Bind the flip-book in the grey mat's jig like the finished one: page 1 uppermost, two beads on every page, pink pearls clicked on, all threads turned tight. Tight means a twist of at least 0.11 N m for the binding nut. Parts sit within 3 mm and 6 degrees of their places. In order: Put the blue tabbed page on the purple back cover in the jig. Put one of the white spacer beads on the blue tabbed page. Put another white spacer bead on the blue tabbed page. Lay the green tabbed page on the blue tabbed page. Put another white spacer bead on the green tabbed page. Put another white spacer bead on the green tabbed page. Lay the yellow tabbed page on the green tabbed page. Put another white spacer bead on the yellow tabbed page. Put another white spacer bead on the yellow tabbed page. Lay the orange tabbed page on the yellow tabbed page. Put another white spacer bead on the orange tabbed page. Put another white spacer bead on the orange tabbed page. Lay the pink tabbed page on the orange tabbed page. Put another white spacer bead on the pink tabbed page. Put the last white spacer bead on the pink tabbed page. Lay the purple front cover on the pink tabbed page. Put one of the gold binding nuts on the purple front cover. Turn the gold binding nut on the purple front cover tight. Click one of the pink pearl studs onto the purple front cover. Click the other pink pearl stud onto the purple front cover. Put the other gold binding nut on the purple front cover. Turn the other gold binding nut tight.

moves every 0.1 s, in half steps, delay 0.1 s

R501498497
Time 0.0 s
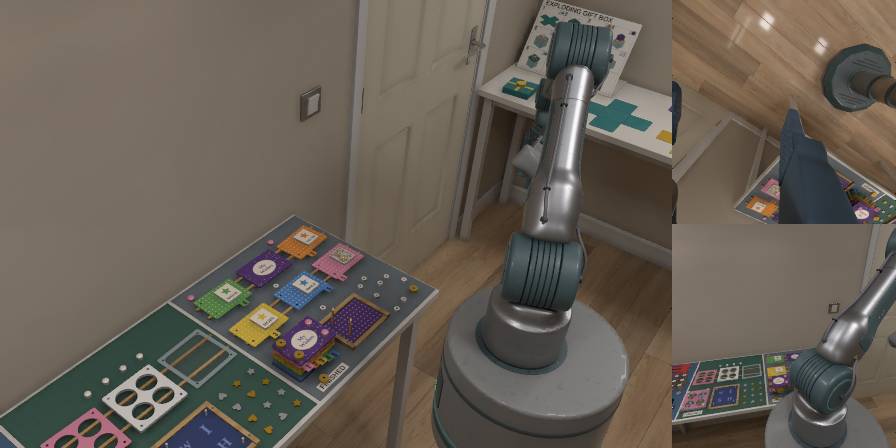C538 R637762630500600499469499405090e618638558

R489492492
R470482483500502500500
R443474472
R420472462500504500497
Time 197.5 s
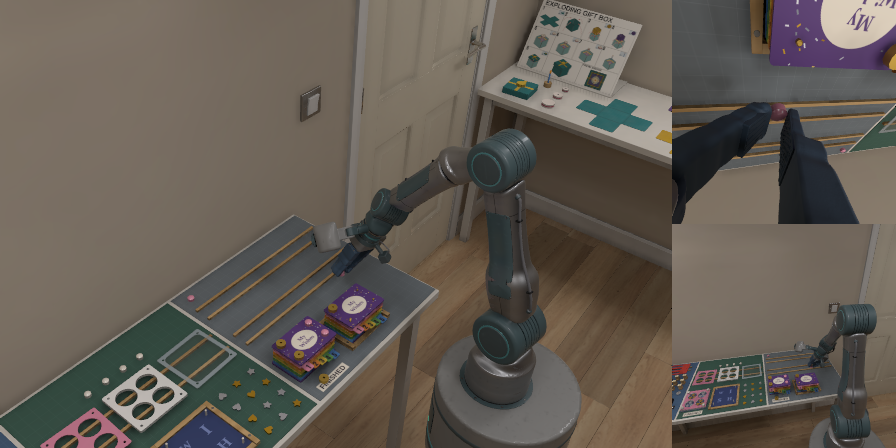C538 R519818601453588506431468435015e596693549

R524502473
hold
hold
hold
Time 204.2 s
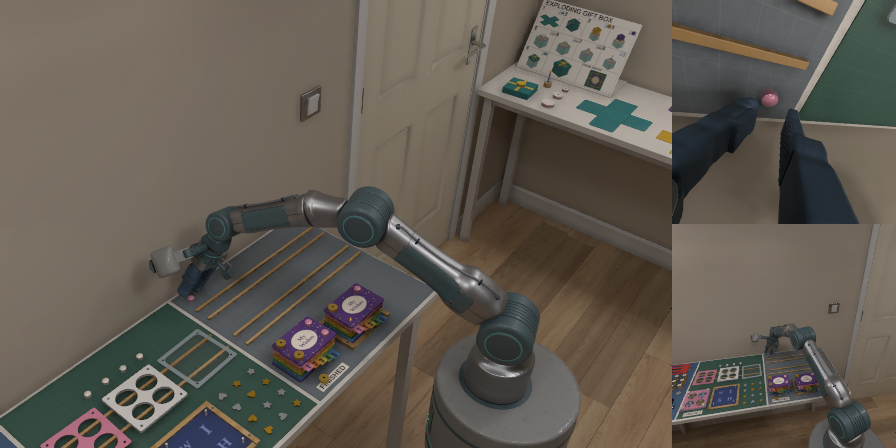C538 R415833596453588496446468422028e528741567

R503518501
R503516501
R503512501
hold
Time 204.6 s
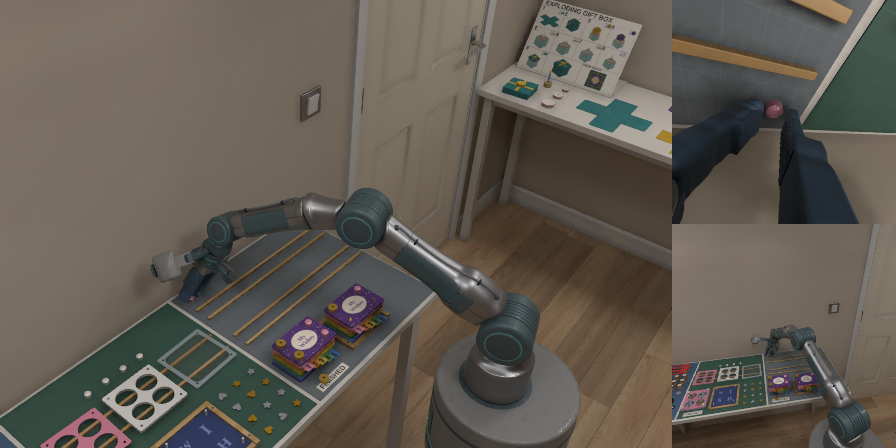C538 R415837597453588496446468422022e528743567

hold
hold
R504504500500500500492
hold
hold
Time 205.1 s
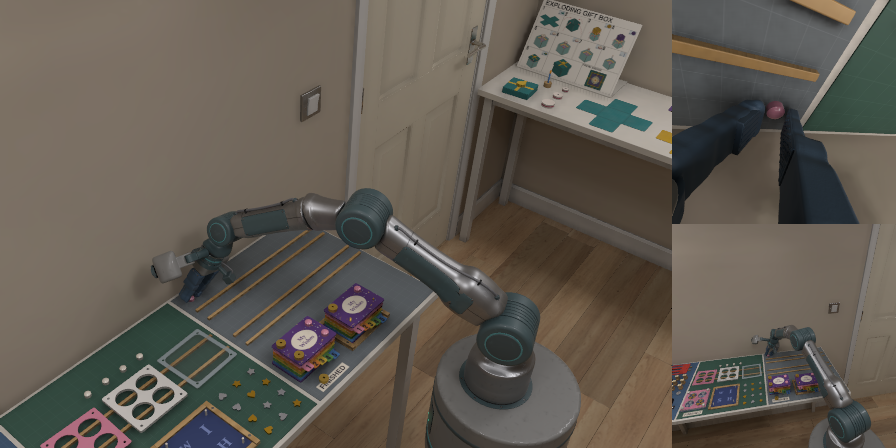C538 R415837597453588497446468422021e528743567

hold
R502500499
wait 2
R502486499
R506472499
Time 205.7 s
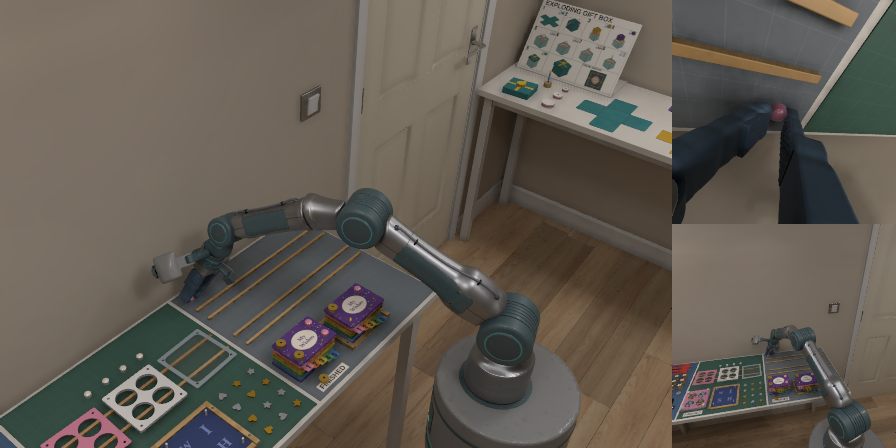C538 R416837597453588496446468422015e528743567

R528456496500498500500
R555450492500494500500
R584448490501492502500
R603452488500490500500
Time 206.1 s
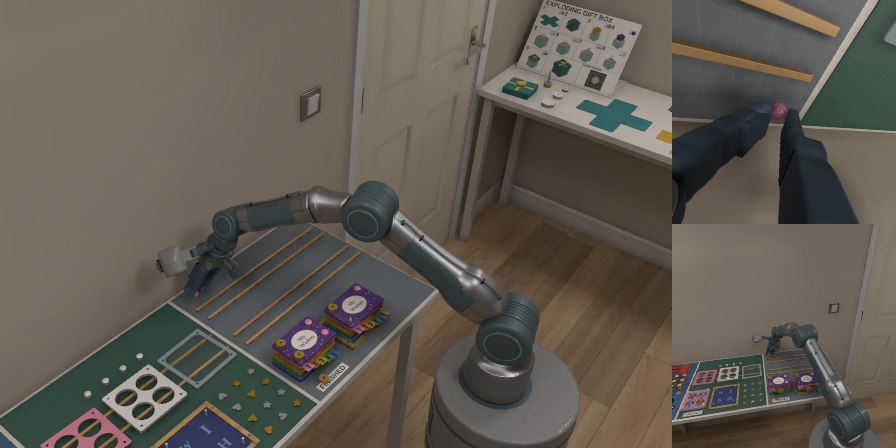C538 R423829596453588495448468421015e536730566

R613456489499490498500
R613458489499488498500
R614462487499486498500
R616466486499486498500
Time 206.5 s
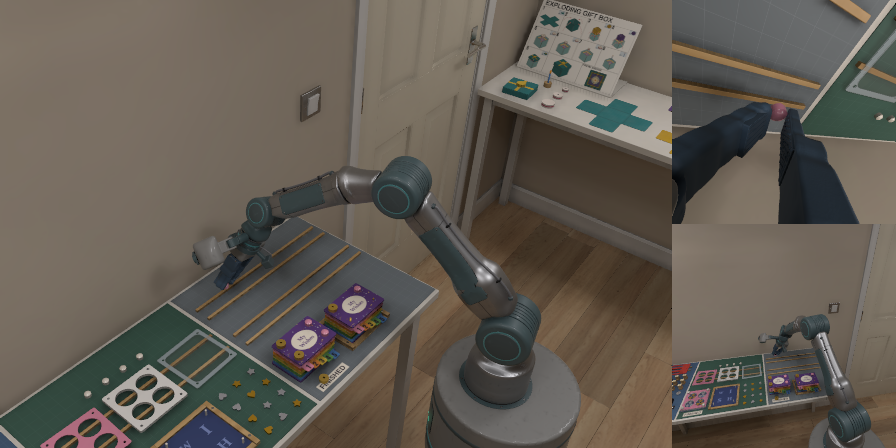C538 R445821594453588492454468417015e552714563

R617468488499486498500
R617470488501484497500
R617472488501484497500
R616474486499484498500
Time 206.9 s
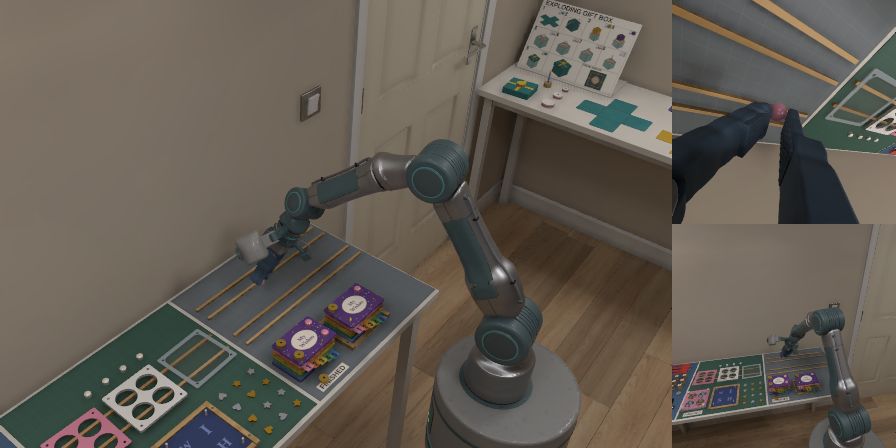C538 R472814591454588487464468412015e569703559

R618478487499486498500
R618482487500486496500
R618484487500486496500
R619488488499486498500
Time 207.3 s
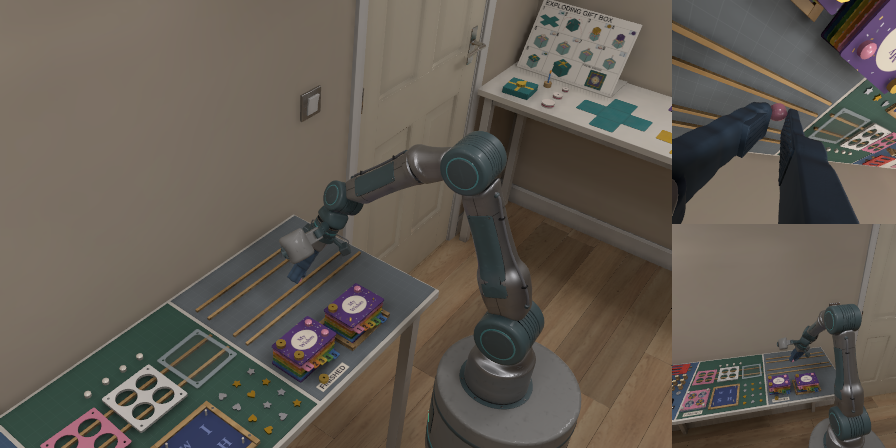C538 R496810589456588482473468409015e585696554

R621496487499486498500
R619504488501488497500
R614516487501490497500
R603530488499492498500
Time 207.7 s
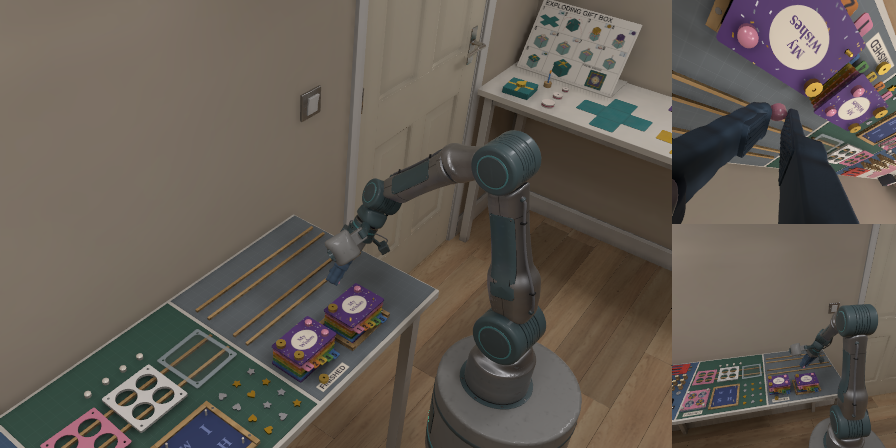C538 R517810587457588479480468407015e597692548

R578540493
R550542495
R524526498
R509510500501500497500
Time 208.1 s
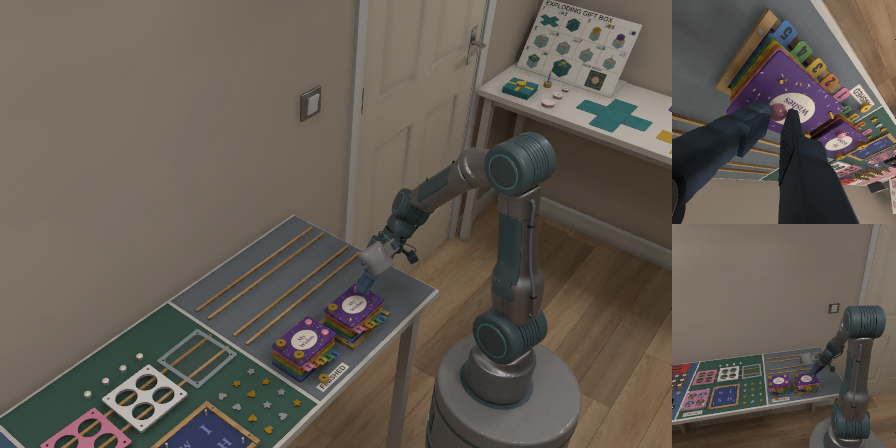C538 R531818585458588477483467407015e599692549

hold
hold
R507498496
R514498492498500501500
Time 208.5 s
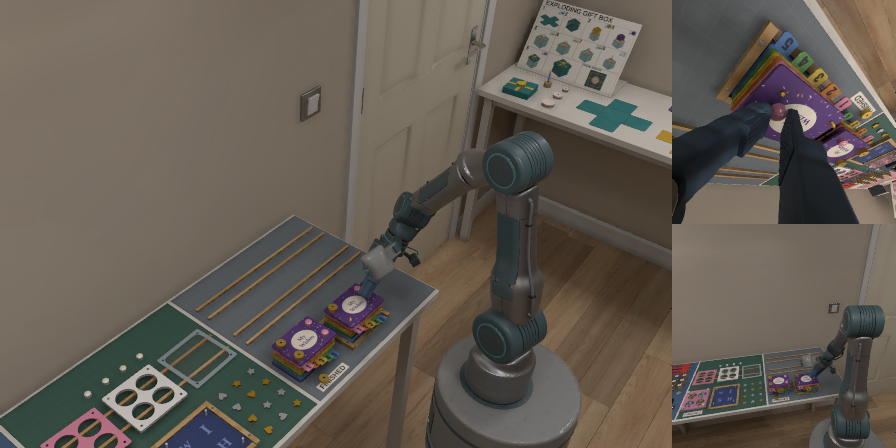C538 R531818585459588477482468407015e599692549

R518498492
R517500493
R510500494498500501500
R507500496
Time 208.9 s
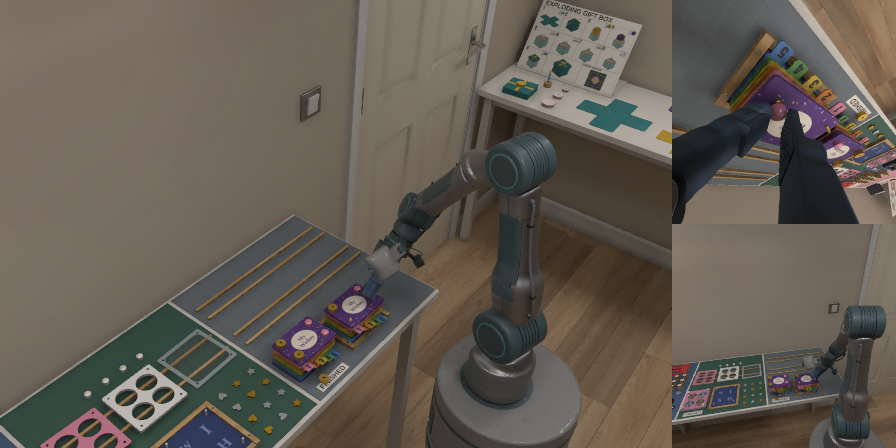C538 R534819584458588476483467407015e600692548

R503502498
R503504498
R501504497
R502504499
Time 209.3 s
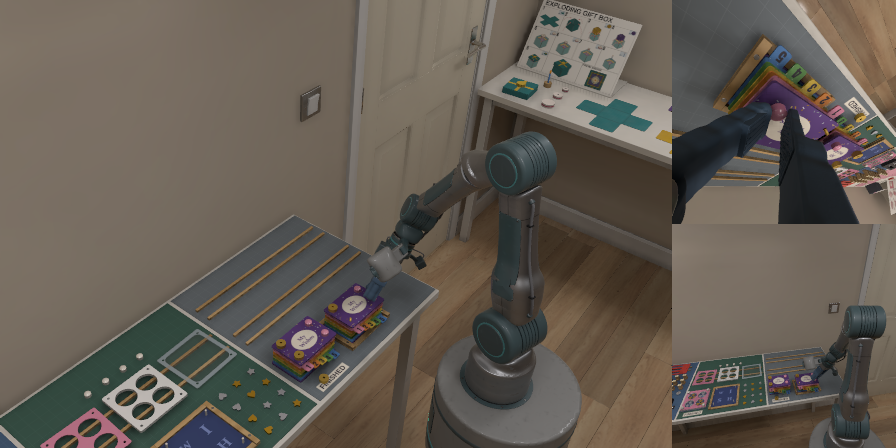C538 R535820584458587476483466408015e600692549

hold
hold
R501498497
hold
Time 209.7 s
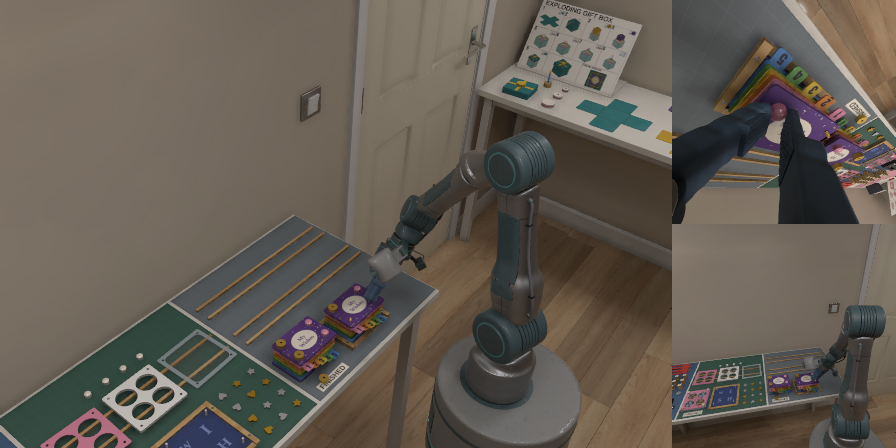C538 R535820584458587476483466408015e599692549

R501498497500500500497
R501502497
R501508497
R501512497
R501516497
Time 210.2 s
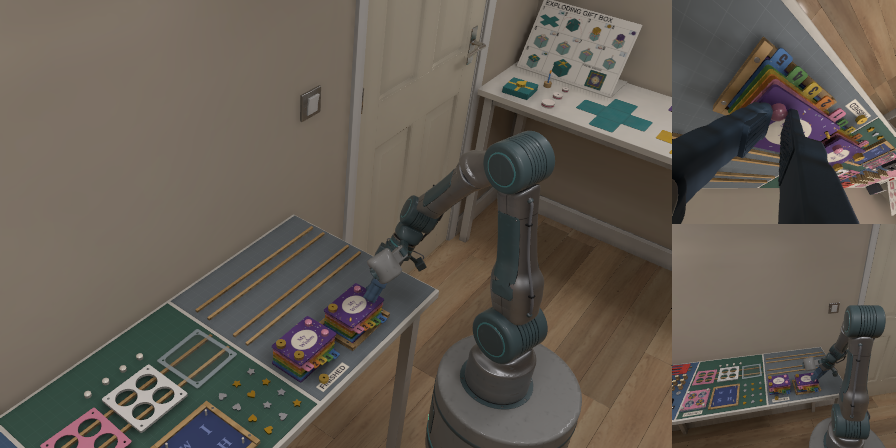C538 R535821584458587476483466408015e599692550

R501516497
hold
hold
R501508497
R501500497500500500504
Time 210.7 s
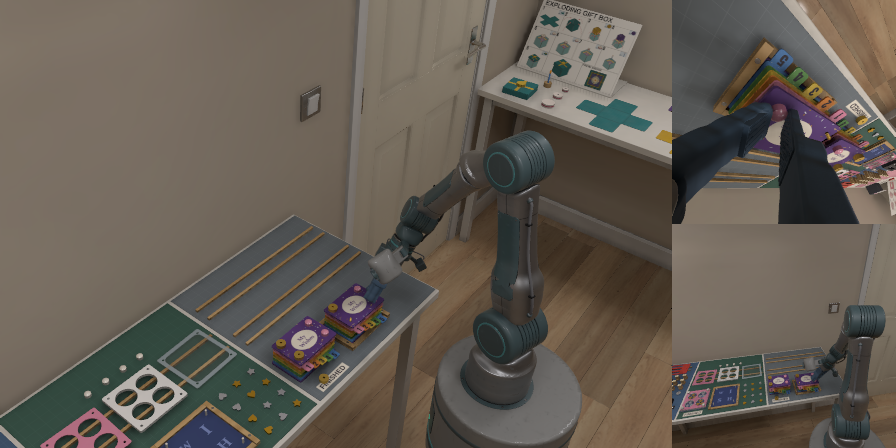C538 R535821584458587476483466408014e599692550

R501498497
hold
hold
hold
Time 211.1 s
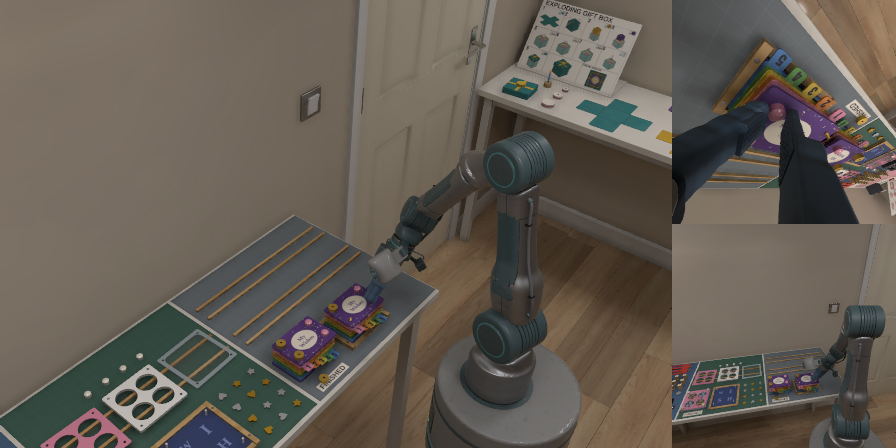C538 R535821584458587476483466408018e599692550

hold
R501482497
R500466496503498501500
R495460482505482502500
R490466466507464501503
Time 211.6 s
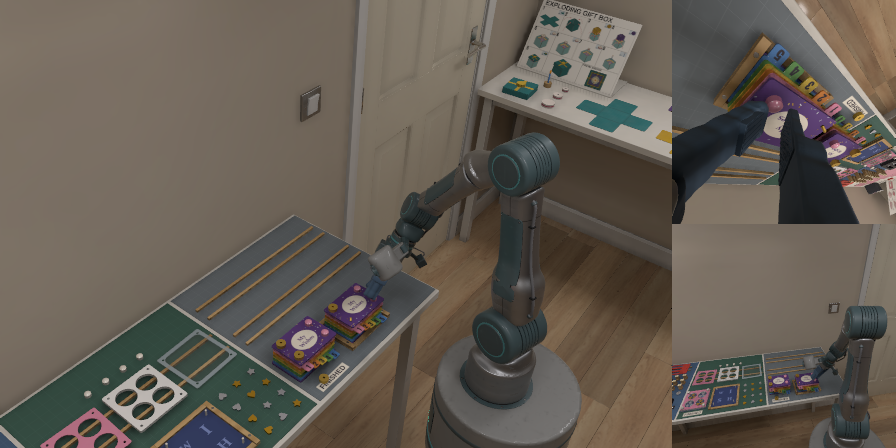C538 R535816583458588476487468406018e602691545

R488476454510448501500
R486480446513438502500
R485486444514434501500
R484490447514434501500
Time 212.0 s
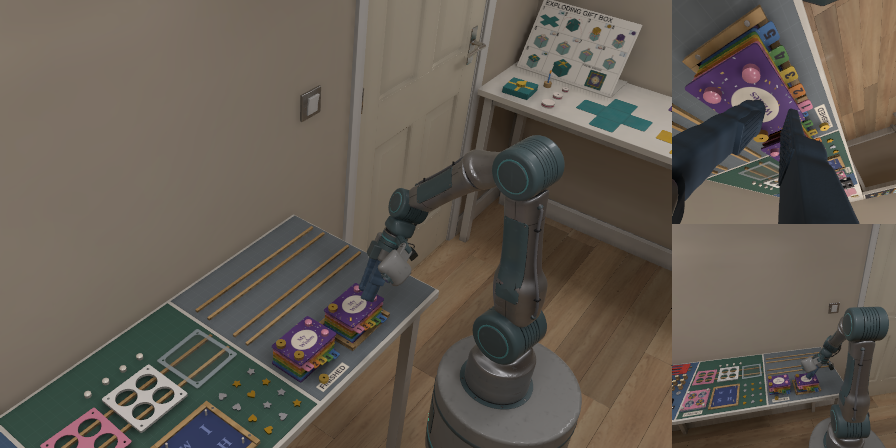C538 R532812573470590468527476407021e602691543

R486492450513434502500
R487494452513434502503
R488496454513434502500
R489496456513434502500
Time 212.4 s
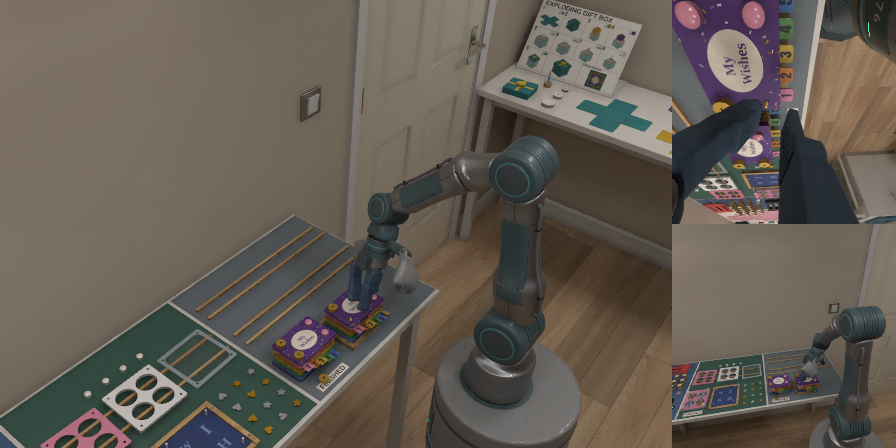C538 R528811563484593466567485428024e599691542

R488498458513436502500
R488500458514436501503
R487500459514434501500
R487500459514434501500
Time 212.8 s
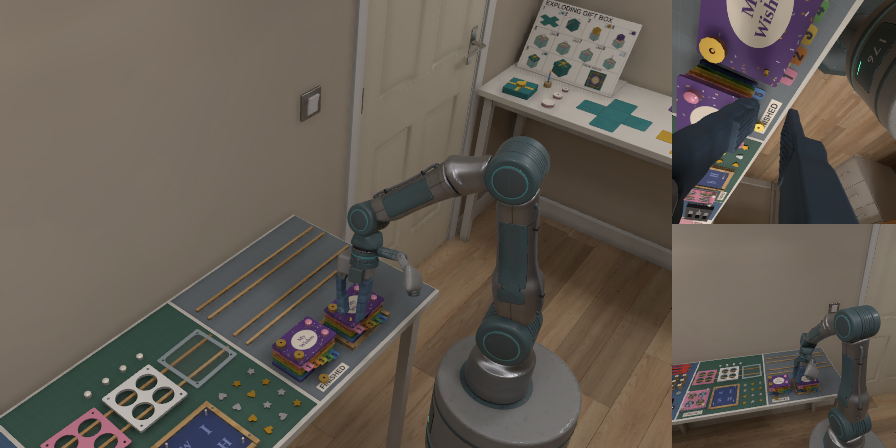C538 R526811555498596472593492465027e596692541

R487502461513434502500
R486504462514436504500
R486506462514436504500
R483508461514436501504
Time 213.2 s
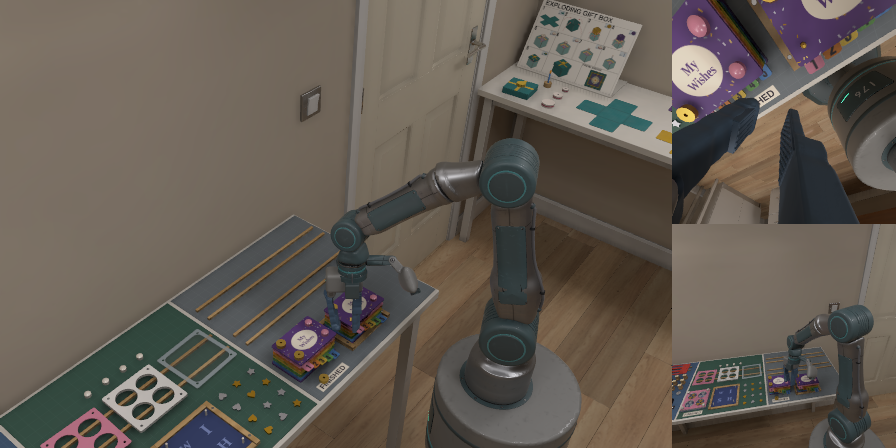C538 R523812547507598483599495511027e592692539

R482510460514434501500
R480514461513434502505
R480518461514434504500
R479522462514436504500
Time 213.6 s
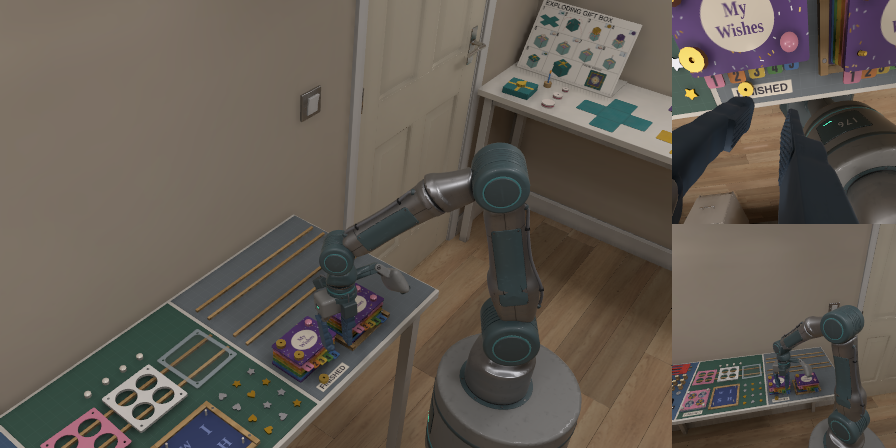C538 R518816539511599498583492555032e587693536

R478530464513438502500
R477538471513442502500
R479548482510456501500
R482554492505470502503
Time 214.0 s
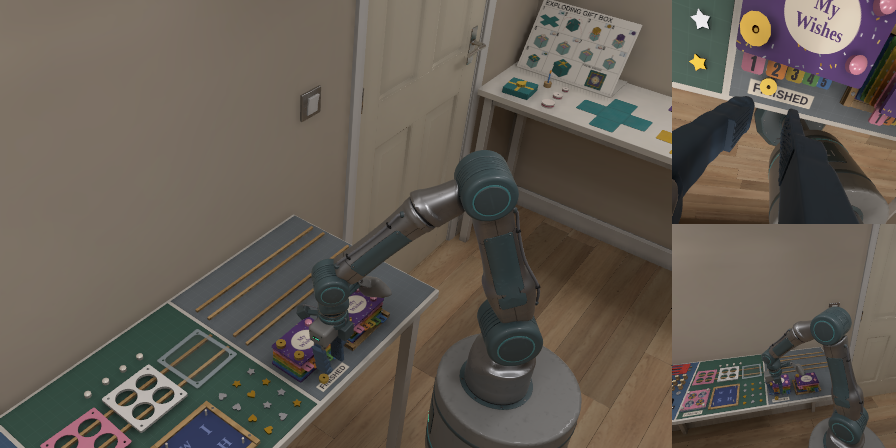C538 R514824533509599511555486583032e578696532

R486556503501486502500
R492548511
R499528510501500502500
R502508503501500502500
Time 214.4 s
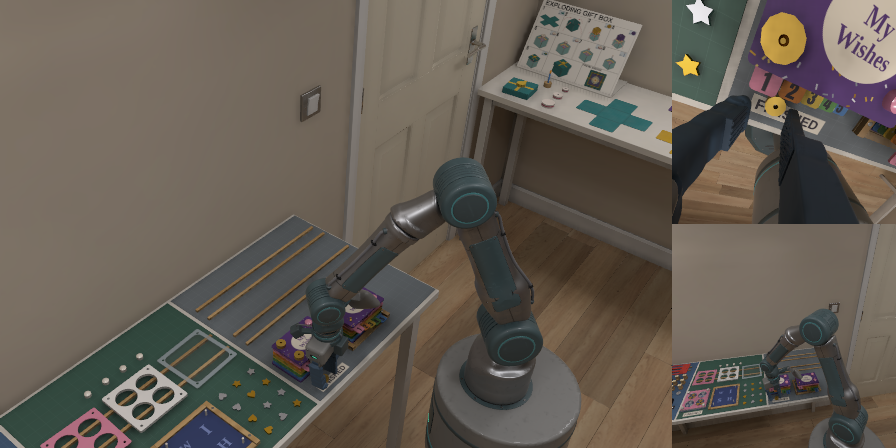C538 R511834534508599512549486586035e570699531

hold
R503496501
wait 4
R502498503
hold
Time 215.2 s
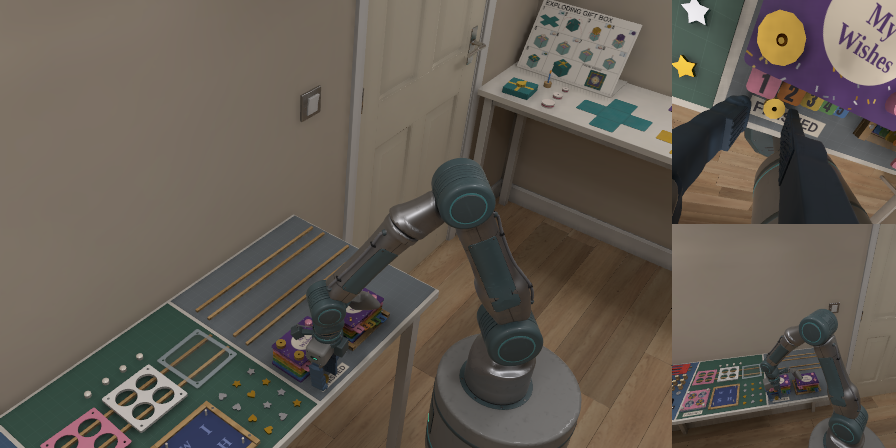C538 R511834534507599512549486586035e570699531

hold
hold
R504504503500500500496
R504512503500500500493
R504518503
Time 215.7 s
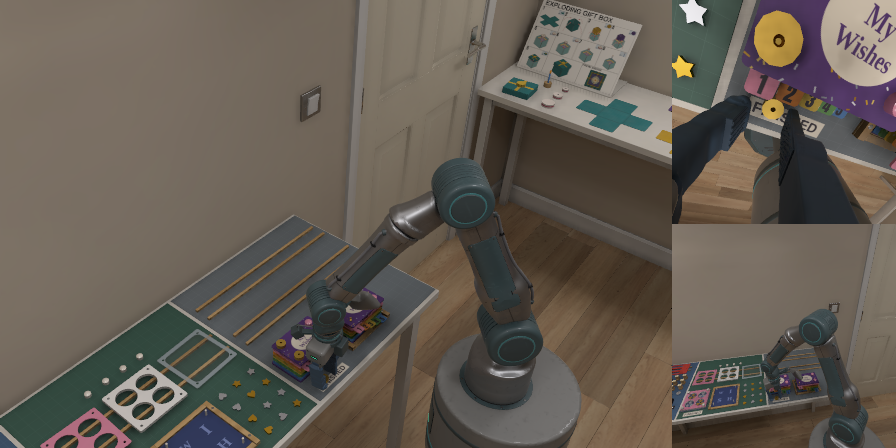C538 R512835535507599512549486586029e569699531

R503518501
R502516499
R501510497
R499504498
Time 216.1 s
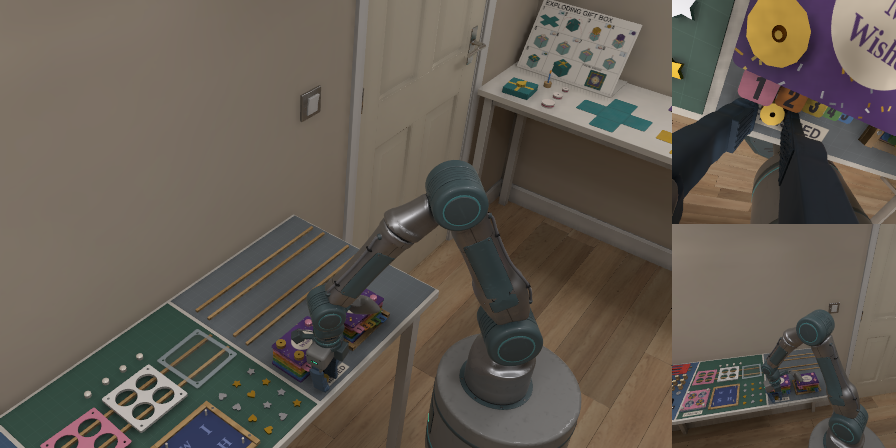C538 R512839534507599512549486586028e567700531

hold
R500500500500500500492
hold
R500500500501500502492
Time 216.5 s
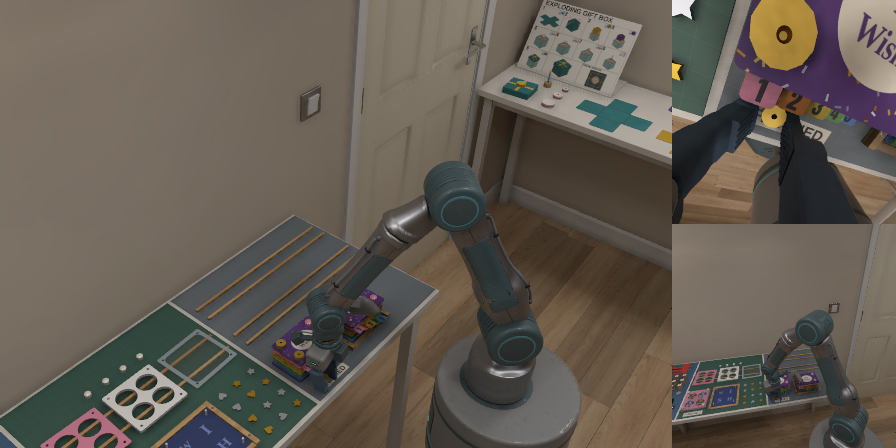C538 R511839534508599512549486586023e566701531

hold
hold
hold
R503488501
R504472503
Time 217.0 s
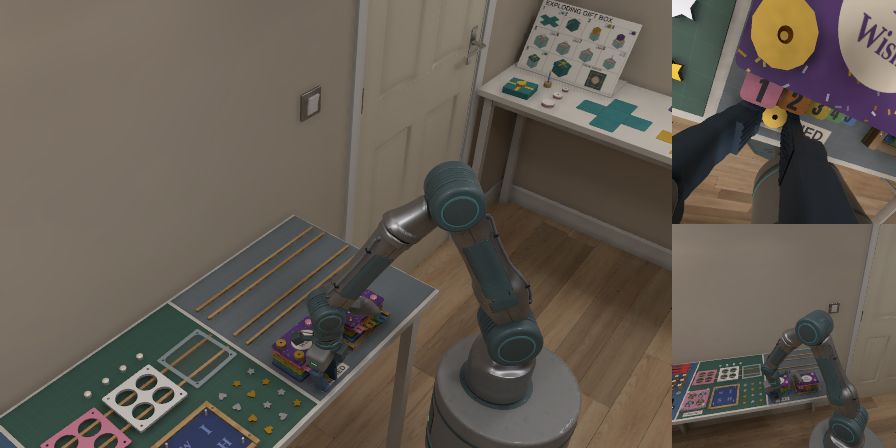C538 R511838534507599513549486586023e567700531

R514448504498498501500
R526434513500496500500
R538428536500494500500
R546430561500492500500
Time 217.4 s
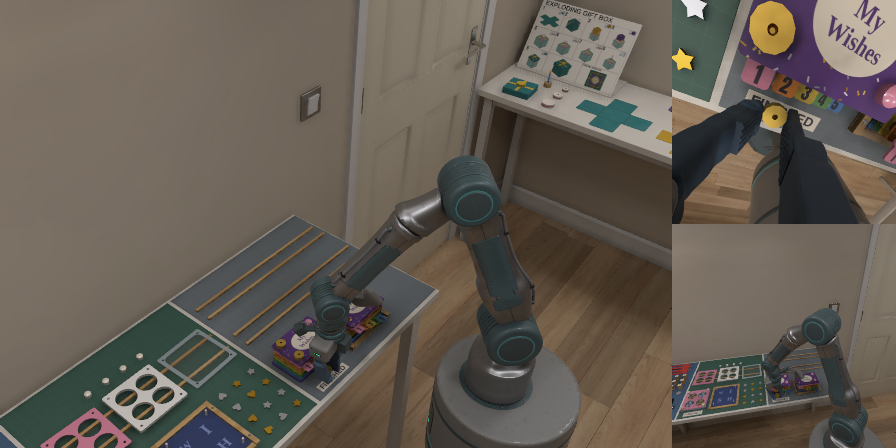C538 R515828536506599512548486587023e580695533

R549440583499490498500
R550454594502490499500
R547472597503492498500
R546486591503492498500
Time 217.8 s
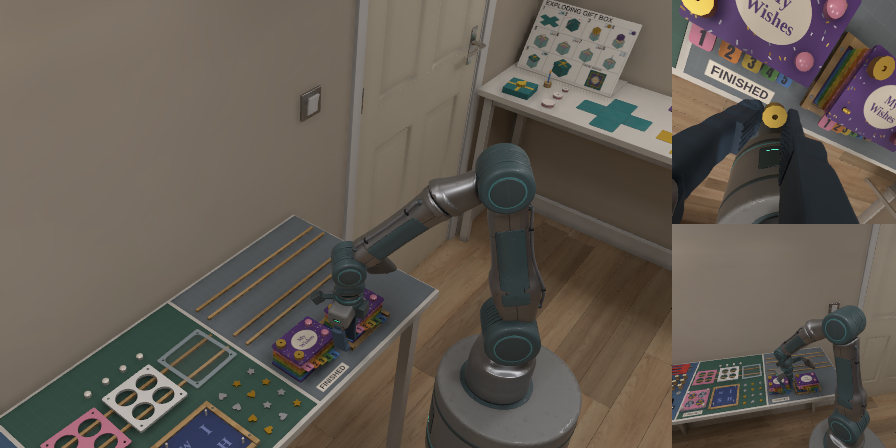C538 R524817553505599511542487590023e594692537

R536502574
R527512553
R516512528
hold
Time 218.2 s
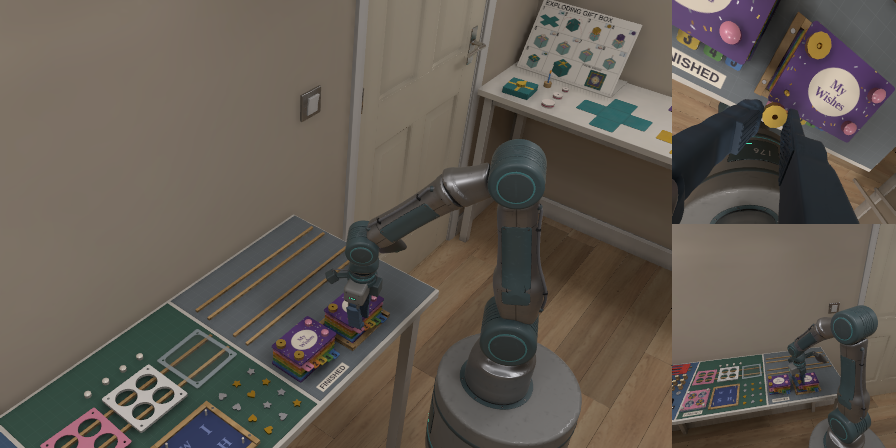C538 R531818567506599512539487591023e596692539

hold
R502498499500498500500
hold
hold
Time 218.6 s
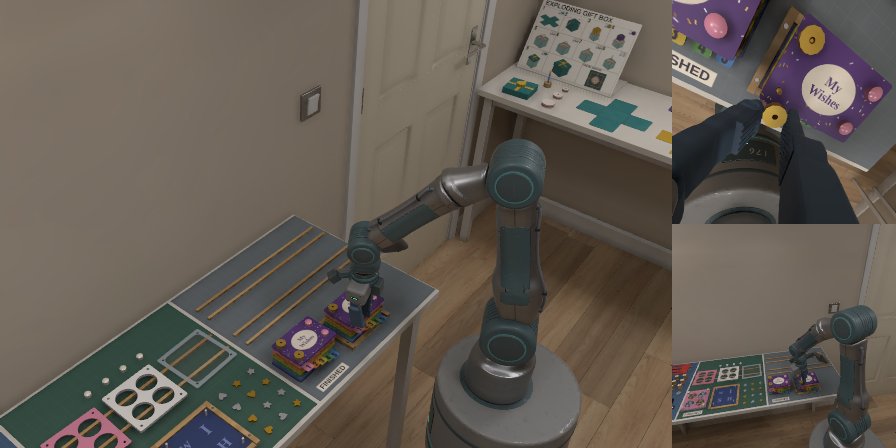C538 R531818567506599513538486591023e596692539

R493498504501500502500
R486500508
R483502510503500501500
R484502509
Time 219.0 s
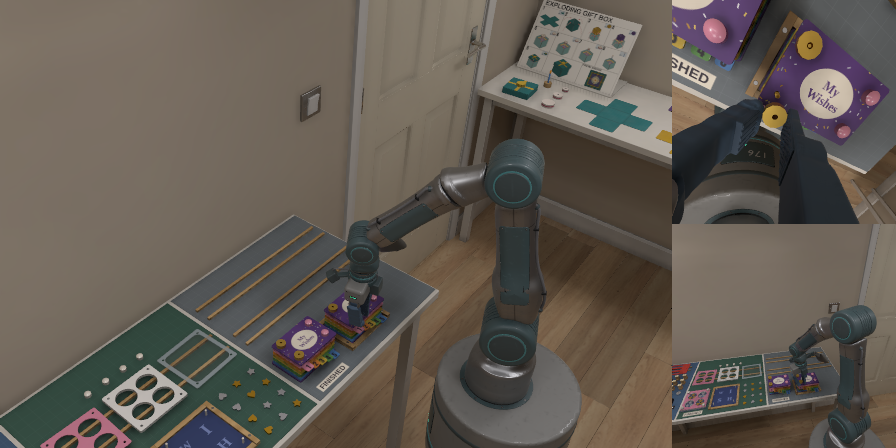C538 R529819568505599513538486591023e594692539

R489500504
R495500503
R498502501
R500502500
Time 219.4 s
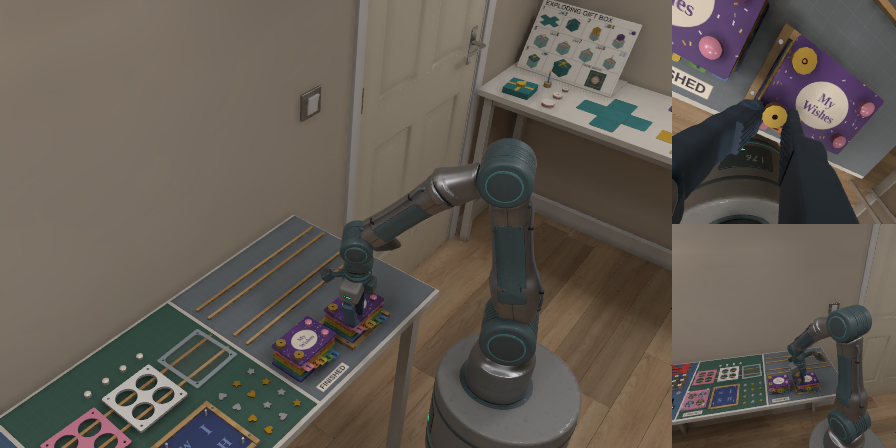C538 R527819569505599514538485591023e592692540

R502504499
R502504499
hold
hold
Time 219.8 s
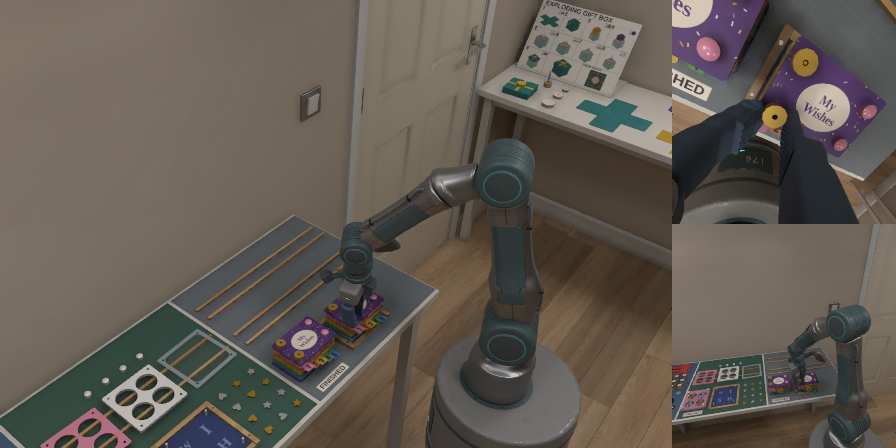C538 R527821569505599514538485591023e591693540

hold
R506504494501546502500
R508510489499594503500
R506510485498616501500
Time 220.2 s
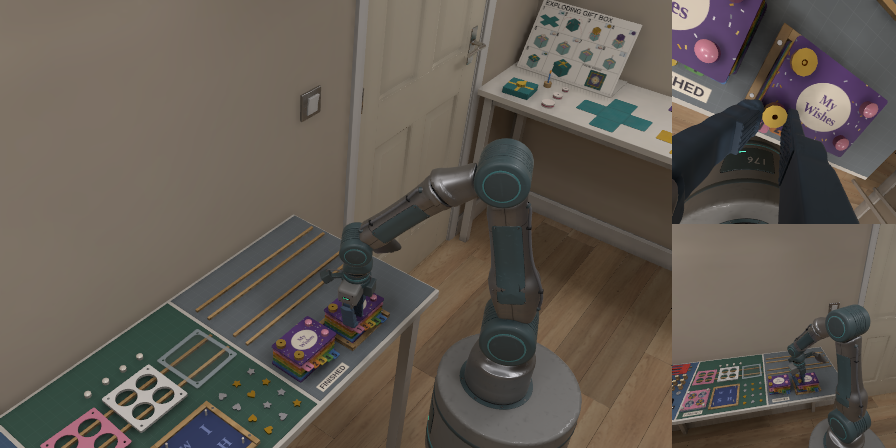C538 R527821568507599513557485581023e589693541

R503502485497616499500
R500502484497616499500
R497502486498616501500
R493502488498616501500
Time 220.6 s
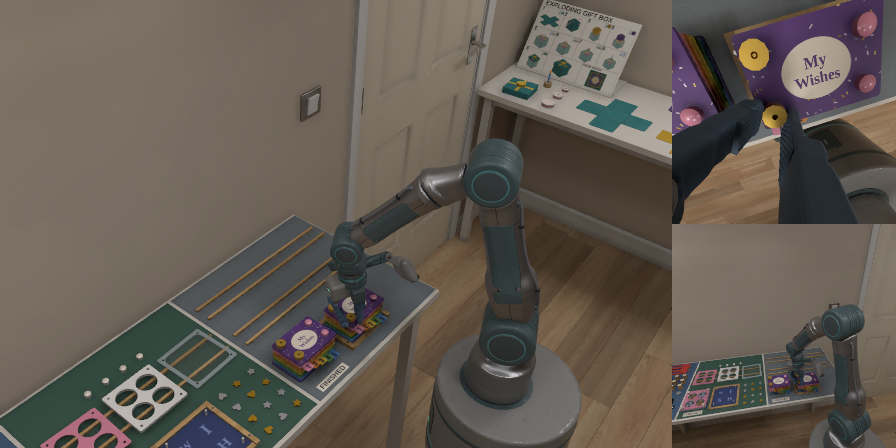C538 R527822565514599503598485513023e585694542

R491502489498618501500
R489502492498618501500
R488502495498616501500
R487502498498616501500
